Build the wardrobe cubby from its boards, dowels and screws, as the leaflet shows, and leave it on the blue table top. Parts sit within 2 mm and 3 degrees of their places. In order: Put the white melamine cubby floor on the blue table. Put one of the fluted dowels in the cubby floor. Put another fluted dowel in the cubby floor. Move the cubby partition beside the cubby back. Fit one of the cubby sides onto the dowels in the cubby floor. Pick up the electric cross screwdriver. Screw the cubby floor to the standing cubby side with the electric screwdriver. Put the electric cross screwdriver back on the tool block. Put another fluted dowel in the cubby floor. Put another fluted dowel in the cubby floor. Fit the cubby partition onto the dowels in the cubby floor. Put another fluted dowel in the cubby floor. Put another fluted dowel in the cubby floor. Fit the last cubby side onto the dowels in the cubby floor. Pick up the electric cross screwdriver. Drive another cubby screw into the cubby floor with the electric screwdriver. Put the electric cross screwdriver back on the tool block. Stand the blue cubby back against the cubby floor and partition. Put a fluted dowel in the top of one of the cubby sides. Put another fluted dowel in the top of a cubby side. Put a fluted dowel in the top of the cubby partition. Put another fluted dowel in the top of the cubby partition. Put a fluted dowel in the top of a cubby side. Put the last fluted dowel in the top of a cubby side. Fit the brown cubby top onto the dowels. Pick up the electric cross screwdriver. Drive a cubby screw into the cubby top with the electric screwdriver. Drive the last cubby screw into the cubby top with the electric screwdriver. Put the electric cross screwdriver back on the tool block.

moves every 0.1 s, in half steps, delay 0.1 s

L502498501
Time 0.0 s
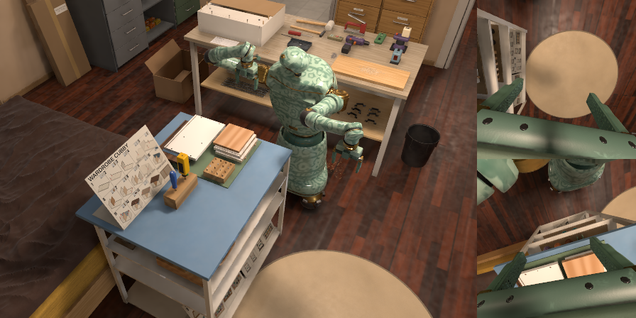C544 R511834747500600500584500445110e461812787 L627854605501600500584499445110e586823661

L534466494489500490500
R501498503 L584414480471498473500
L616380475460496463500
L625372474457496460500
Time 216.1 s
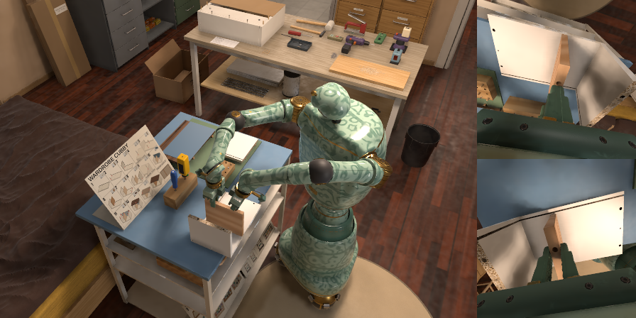C544 R474853547499600499545501590016e495795616 L494850537471595515458501409000e570766508

R501506503501500498528 L499488502
R501504503 L499486502
hold
R502502501
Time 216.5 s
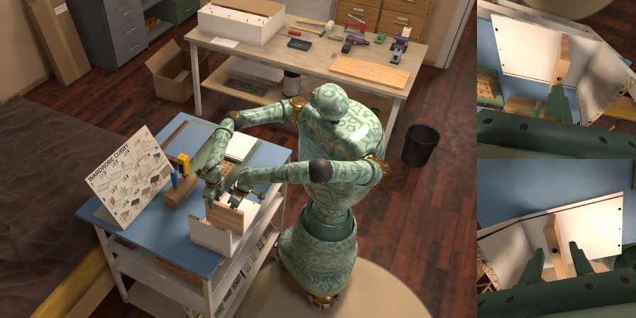C544 R474853547500600500545500590044e494795616 L493847537472595515458502409000e570764508

R500498500 L503502499
R500480500 L513490495
R502458501 L524478491
R502446501 L527472489
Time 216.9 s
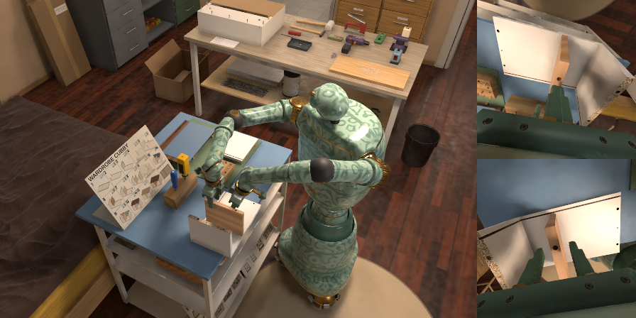C544 R474849547500600500544500590044e494793616 L495845536472595515458502409000e572763508

R503450508 L527474489
R508482548500498500500 L527474489
R516514594500496500500 L525476490
R519534619500496500500 L514486498
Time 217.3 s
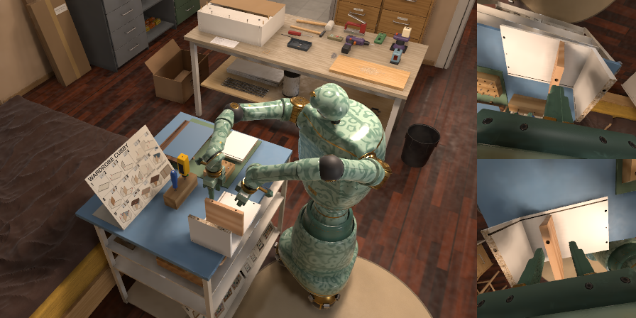C544 R475842554499600500543501590044e493788622 L501838533472595515458502409000e578756504

R520544627501494498478 L506498501
R523550626502494496500
R523550626501494498500
R523550626501494498500
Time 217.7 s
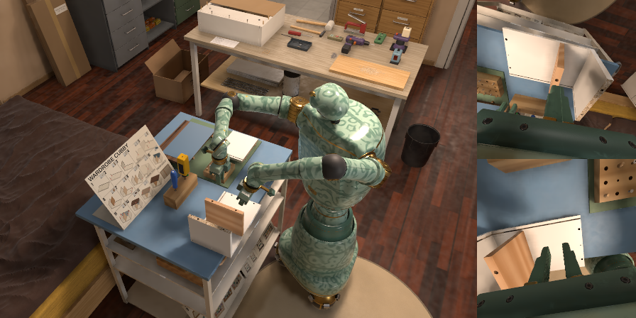C544 R480850581499600499540501592022e491792650 L502837533472595515458502409000e580755503

R522550627501494498500
R525550626502494496500
R523548626
R523548626501496498500
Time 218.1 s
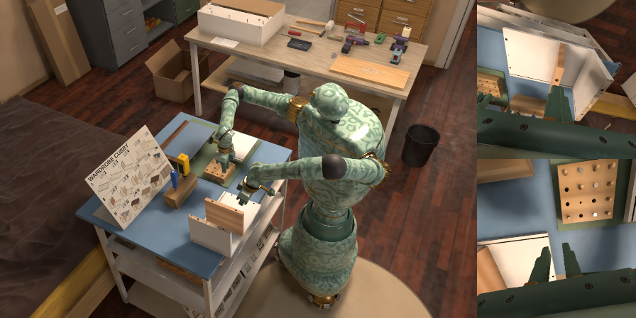C544 R485860609500600499536501593022e498797677 L502837533472595515458502409000e579755503

R522548623501494498500
R521556607501494498500
R516556585
R509536546502498501500
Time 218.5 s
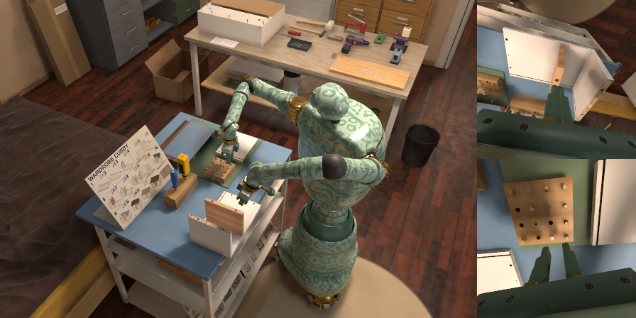C544 R489871634501600498533501595022e514800698 L502837533472595515458502409000e579755503

R504514515
hold
hold
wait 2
R498502499
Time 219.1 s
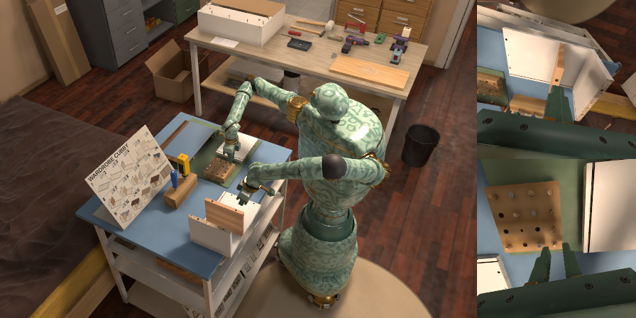C544 R490874638500600499532501595022e518801702 L502837533472595515458502409000e579755504

R499504497
hold
R500502500
hold
hold
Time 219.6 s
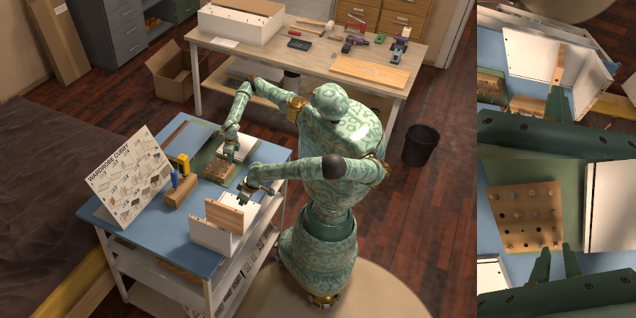C544 R490874637500600499532501595022e518801701 L502837533472595515458502409000e579755504

R501518498
R501532498
R501532498
R501526498
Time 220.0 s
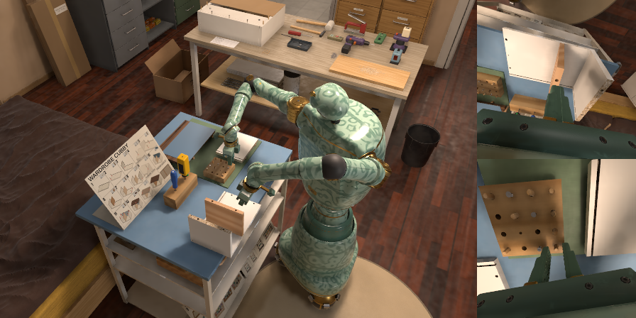C544 R490878637500600499532501595022e517801701 L502837533472595515458502409000e579755504

R500516500
hold
hold
R502502501500500500478
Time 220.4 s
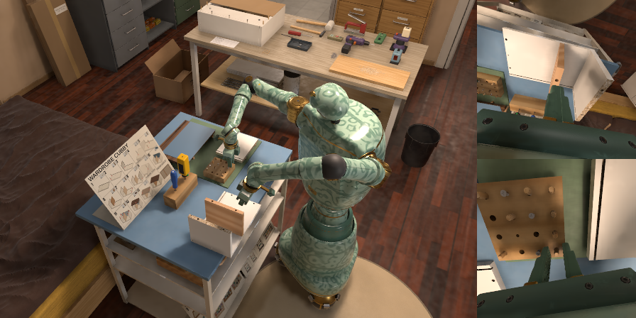C544 R490881637500600499532501595022e516802700 L502837533472595515458502409000e579755503

hold
hold
hold
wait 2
R501490498
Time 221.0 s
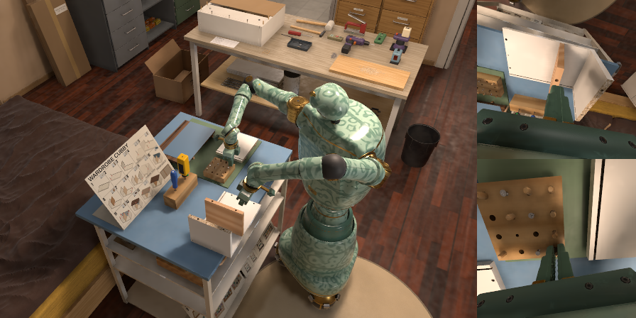C544 R490881637500600499532501595006e516802700 L502837533472595515458502409000e579755503

R501478498
R500466500
R503458493500498500500
R522468457500486500500
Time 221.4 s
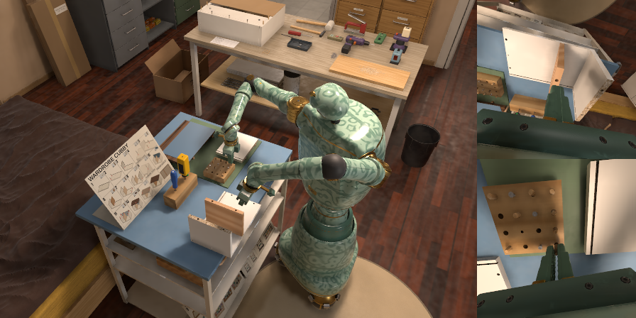C544 R490875637500600499532501595006e517801701 L502837533472595515458502409000e579755503

R542484420500472500500
R553500397500464500500e434500425
R557514388500462500500e426498408
R560520387498460499500e431506388
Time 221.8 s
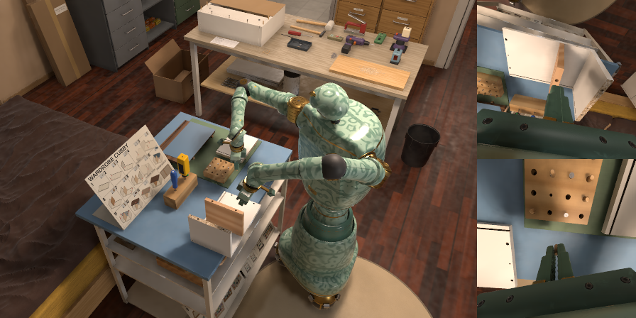C544 R499872619500600500511500599006e508801691 L502837533472595515458502409000e579755504

R560522387498460499500e440510379
R561522385498462499500e450512371
R562522387498462499500e464514368
R555526398497464501500e480516378
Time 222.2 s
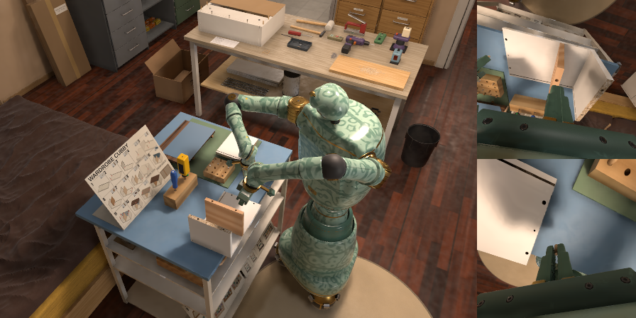C544 R512876593500600500480500598006e493804664 L502837533472595515458502409000e579755504

R544528417497470501500
R527520453498484499500
R509508485
hold
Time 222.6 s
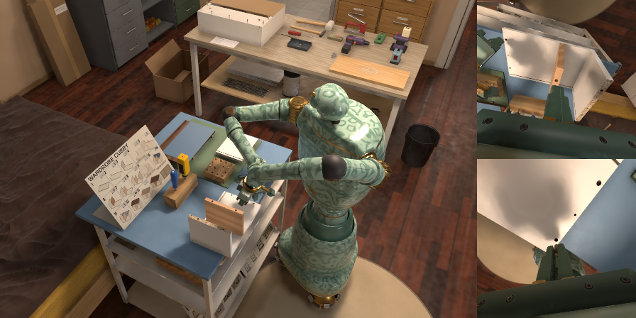C544 R519880578500600500463500593006e491808643 L502837533472595515458502409000e579755504

hold
R494512499
R490520498
R494518499
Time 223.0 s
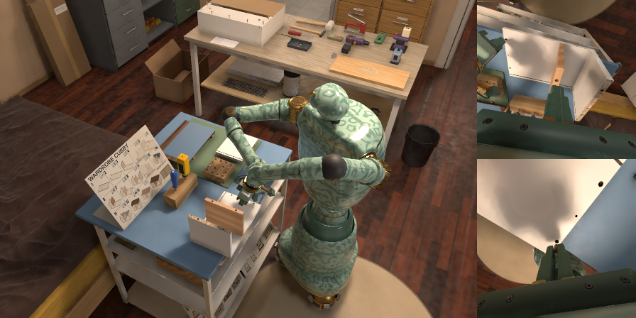C544 R518882578500600499464501593006e491809643 L502837533472595515458502409000e579755503

R498512499
R500510500
R502510501
R502510501
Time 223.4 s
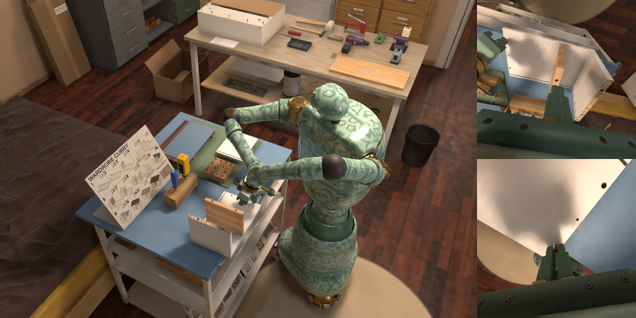C544 R518885578500600499464501593006e491810642 L502837533472595515458502409000e579755503

R500510500
hold
L500502500
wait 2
R500514500
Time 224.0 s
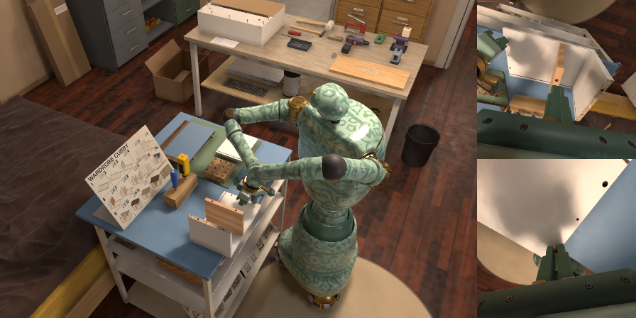C544 R518885578500600499464501593006e491811642 L502837533472595515458502409000e579755503

R498524499
R498528499
R498528499499500502500
R498516499
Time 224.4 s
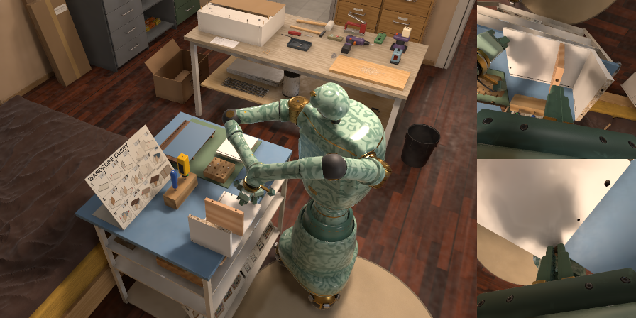C544 R518887578500600499464501593006e491812642 L502837533472595515458502409000e579755504

R500504500500500500516
R500502500
hold
hold
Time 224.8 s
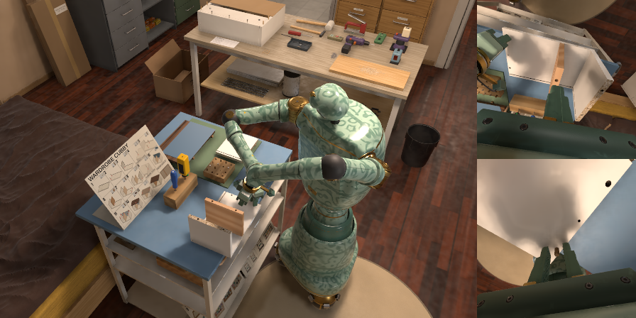C544 R518887578500600499464501593023e491812642 L502837533472595515458502409000e579755503

hold
hold
R500476500
R496452505
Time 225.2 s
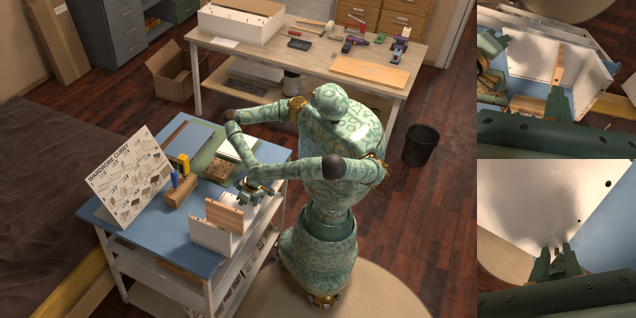C544 R518887578500600499464501593023e491812642 L502837533472595515458502409000e579755503

R467452529
R434464555
R413476572501500498500
R406486578
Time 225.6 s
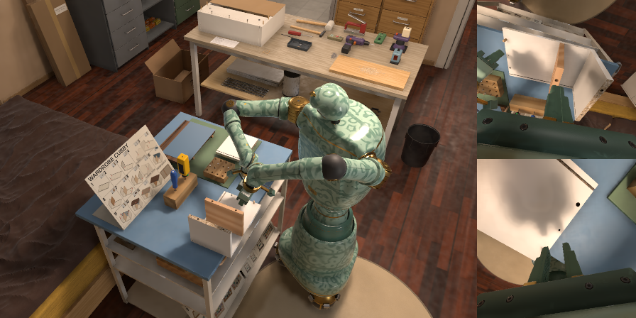C544 R508876587500600499464501593023e491805652 L502837533472595515458502409000e579755503

R405490579
R405492579e524474575
R405492579
R405490579
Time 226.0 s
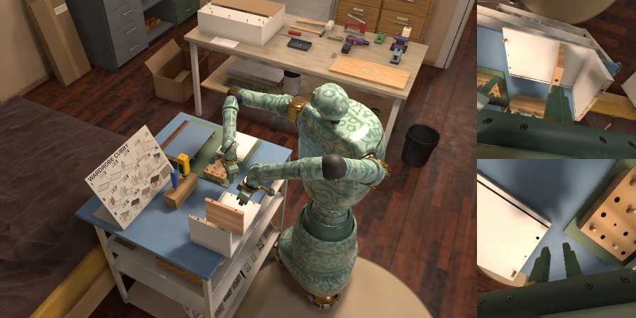C544 R484873607501600498463502593023e498799675 L502837533472595515458502409000e579755503

R405490579502500501500
R406494578
R418506567
R434518555
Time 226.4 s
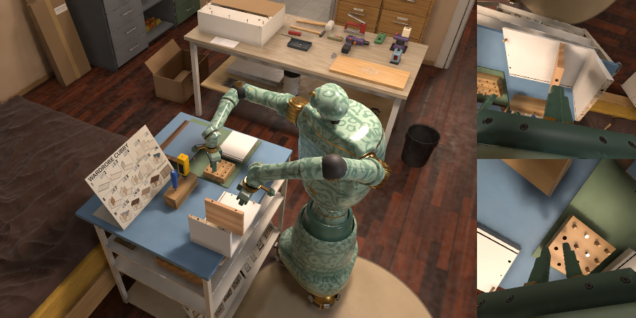C544 R466872622501600498463502593023e501799682 L502837533472595515458502409000e579755503

R463516531
R489506508
R500502500
hold
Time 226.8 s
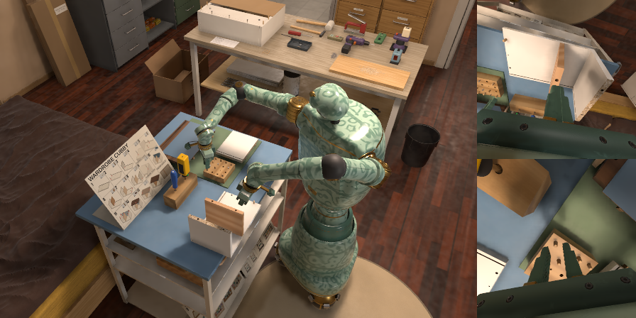C544 R459874628500600498463502593023e502800683 L502837533472595515458502409000e579755503

R501506498
R502518496
R502530496
R502532496
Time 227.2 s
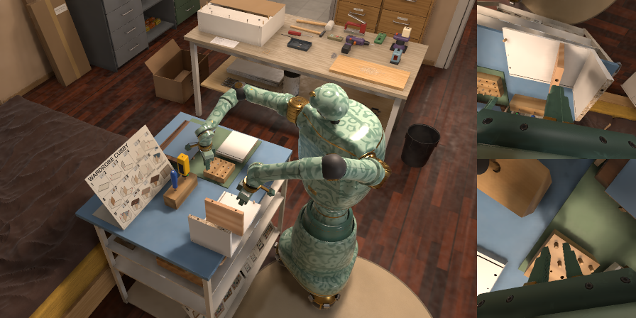C544 R459876627500600499464501593023e501800682 L502837533472595515458502409000e579755503

R503528499
R503516499
hold
hold
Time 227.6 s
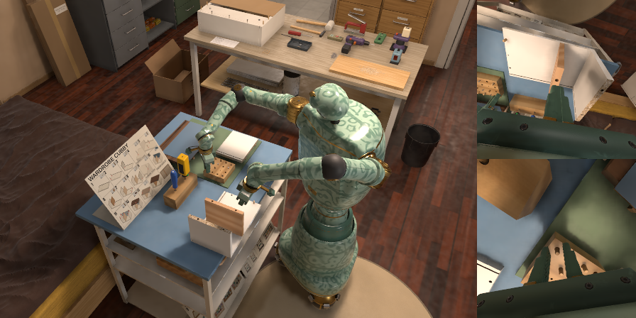C544 R460881627500600499464501593023e501802681 L502837533472595515458502409000e579755503

R500500500500500500478
hold
R500502500
hold
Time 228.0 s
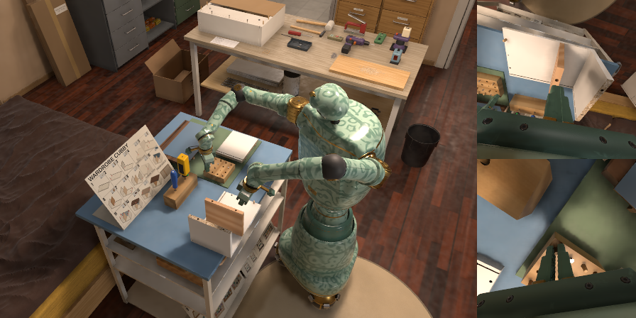C544 R460881627500600499464501593006e501802681 L502837533472595515458502409000e579755503

hold
hold
hold
hold
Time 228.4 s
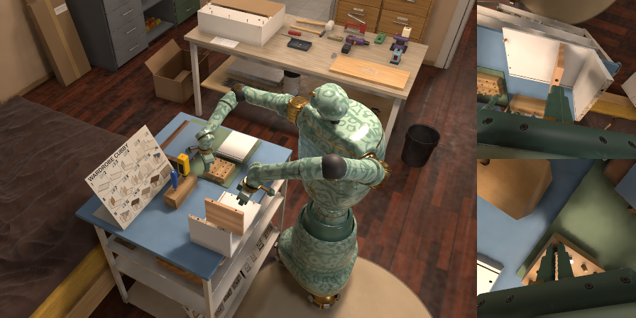C544 R459881627500600499464501593006e501802681 L502837533472595515458502409000e579755503

R500490500
R500476500
R502464501
R507460494500496500500
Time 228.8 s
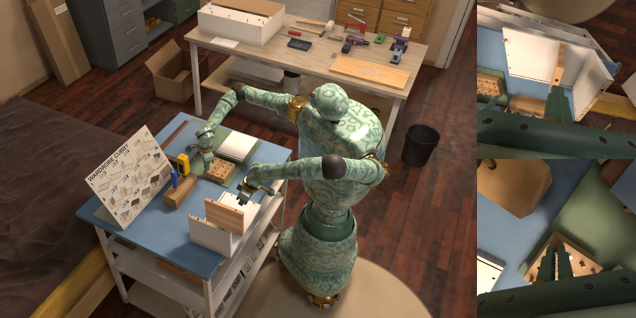C544 R459877627500600499464501593006e501801682 L502837533472595515458502409000e579755503

R530470468500482500500e496478494
R557486440500466500500
R573504424502456501500
R581520417500452500500
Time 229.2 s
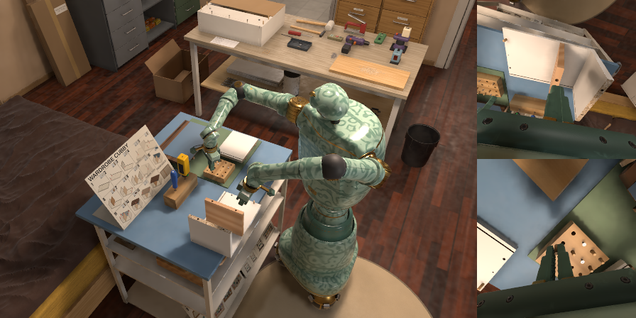C544 R468872618500600499447501585006e500798681 L502837533472595515458502409000e579755503

R583526413498450499500
R582526415498450499500
R574530422498456499500
R561532436498464499500
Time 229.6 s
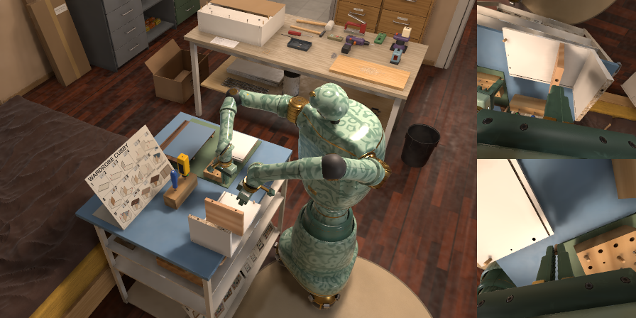C544 R487878597500600499417500556006e494800665 L502837533472595515458502409000e579755504

R537522464498478499500
hold
hold
hold
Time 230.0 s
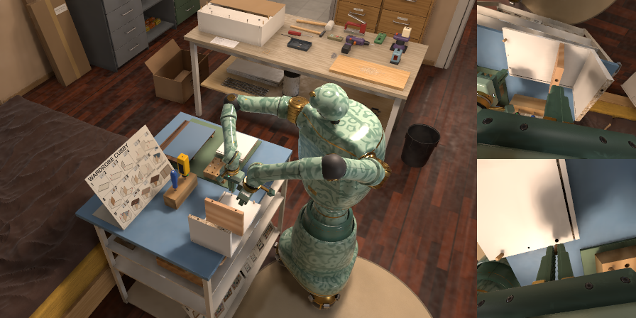C544 R492880592500600498412501548006e492802661 L502837533472595515458502409000e579755504

R497510496
R495518496
R497518496
R499512497
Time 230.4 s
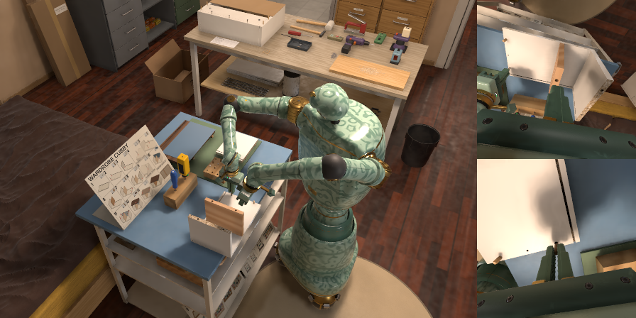C544 R491883591500600499412501548006e492803660 L502837533472595515458502409000e579755503

R500510500
R500510500
R502510501
R502510501
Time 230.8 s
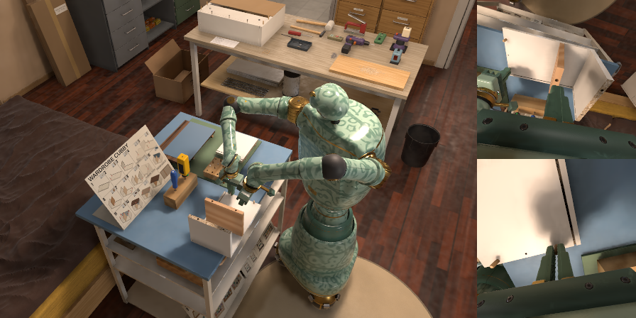C544 R491885591500600499412501548006e492804659 L502837533472595515458502409000e579755503

hold
hold
R500514500502500501500
R500524500e498498490
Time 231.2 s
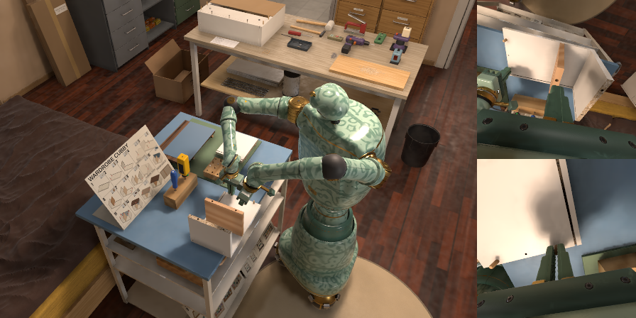C544 R491885591500600499412500548006e492805659 L502837533472595515458502409000e579755503

R502528501
R502530501
R502518501
R502504501501498498515
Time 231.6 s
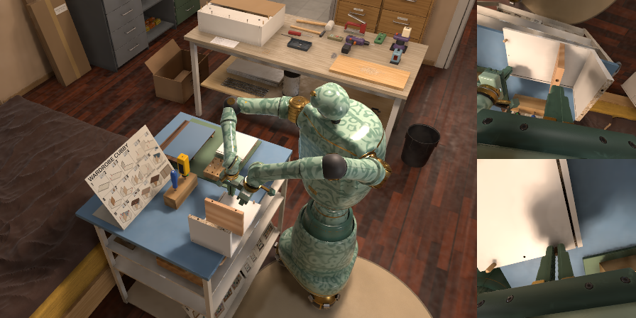C544 R491887591499600499412500548006e492805658 L502837533472595515458502409000e579755503

R502502501
hold
hold
hold
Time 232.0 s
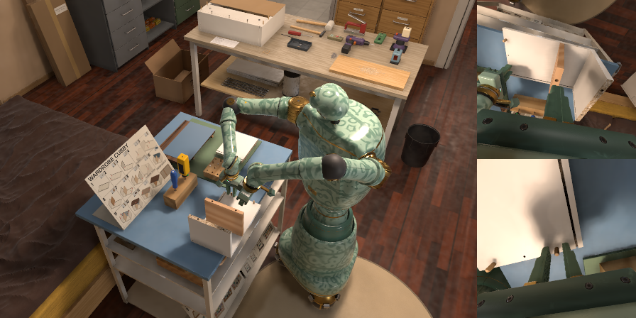C544 R491887591500600499412500547022e492805658 L502837533472595515458502409000e579755503

hold
R500476500500502500500 L507496510500516500500
R500446500 L511492519500534500500
R500412500 L514506522500542500500
R500386500498500499500 L516522523500546500500
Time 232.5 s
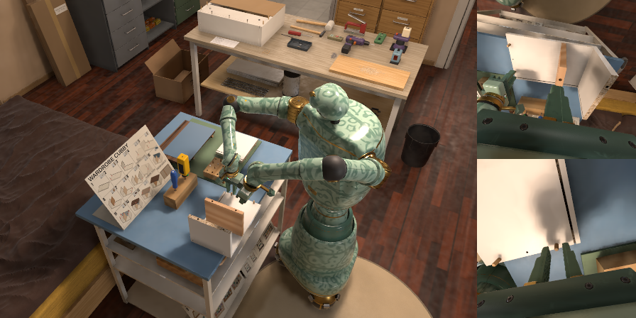C544 R491881591500600499412500548022e492802659 L503836535474595519447502415000e580756502

R500374500500502500500 L516526523500548500500
R498374499502506501500 L516526523499546502500
R496392500505520504500 L516526523499546502500
R496420500510534507500 L516528523500546500500
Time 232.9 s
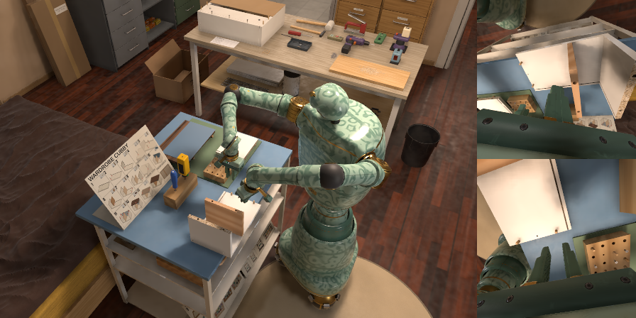C544 R491851591499600498414500552022e494787664 L507841540482595527418501443000e577763498

R494458499514542509500 L514528522500546500500
R493488501513546510540 L516528523500546500500
R493500501512546512540e498478471 L516526523500546500500
R493500501512546512540 L516526523500546500500
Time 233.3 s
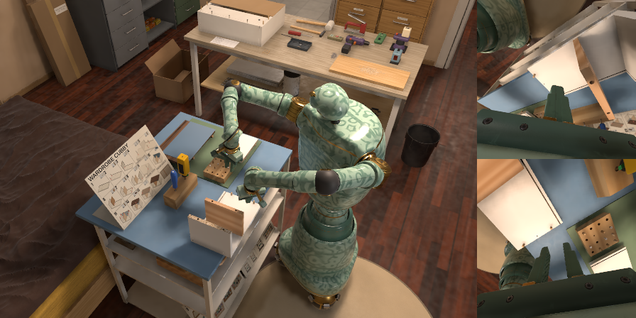C544 R489843592494600507432490573039e494783659 L510847545491595531404501472000e575768498

R495500502513548510540 L517526521500546500500
R496502503514548509531 L517528521502548501500
R496500503515546505500 L517526521502548501500
R497500501516546503500 L517526521500546500500
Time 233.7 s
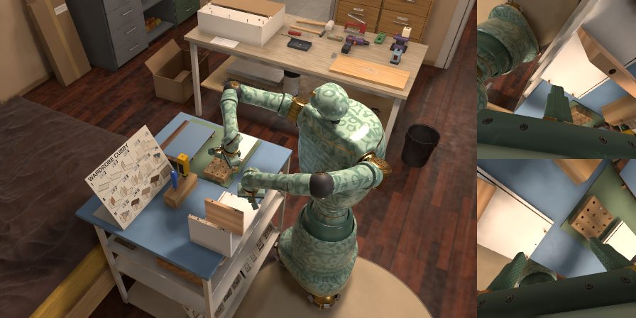C544 R488843592491598520464478591110e493780652 L513852550503594533400500508000e571774500

R499500502516546503500 L517528521500546500500
R499502502516546503500 L516526518500546500500
R499502502517546501500 L516526518500546500500
R499500502517546501500 L514524518500542500500
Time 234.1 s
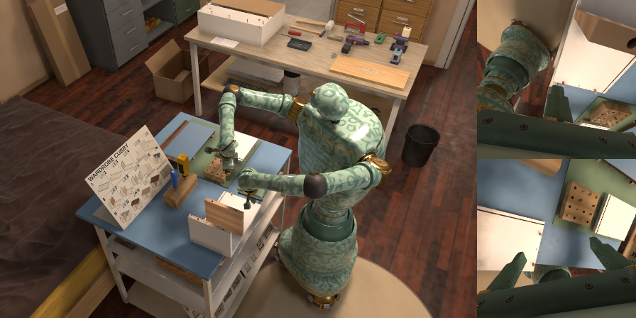C544 R487842592500594534499466594110e492780644 L517858554514594531410500543000e567779504

R502500501516546499500 L510516511501526498500
R503500499515548496500
R503500499514548493500
R503500499512546493500
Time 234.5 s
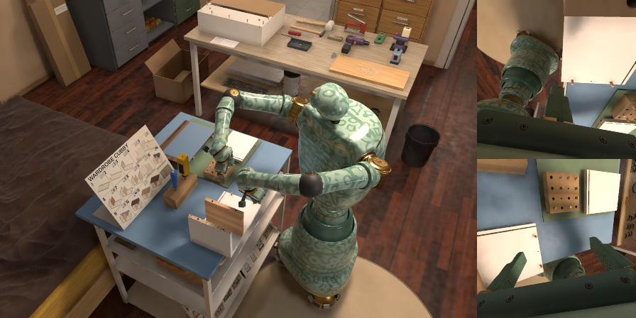C544 R487842592516589543531454583110e492781638 L519861556521594527420500560000e564781507

R503500499512546493500
R504500497513546491500
R504500495513546491500 L502502501
R504500495511546490500
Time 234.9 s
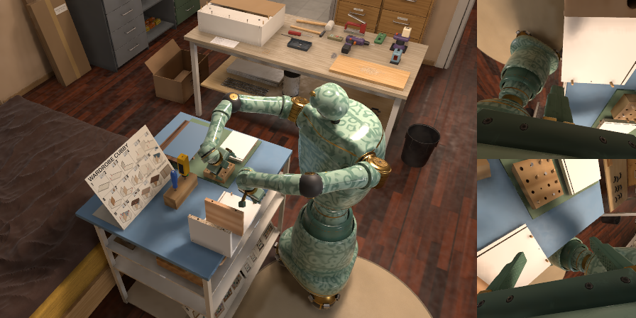C544 R488841591538582542554443562110e492784634 L519861556521594528420500560000e564781507

R503500493510548489500
R503500493509548486500
R503500493505546485500
R504500491505546485500
